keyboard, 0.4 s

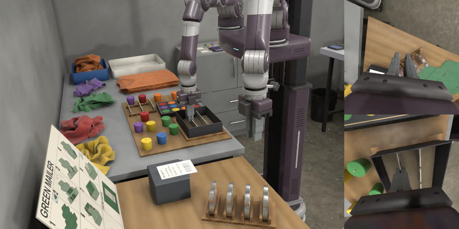R 30 593 1296, 0 100 1, 96 0 26, 2. L 209 475 880, 0 100 -1, 45 -1 -89, 16. Base. Camera 634, -3 40 91, 100 8 0

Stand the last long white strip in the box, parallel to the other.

R> a1 z12 L> a1
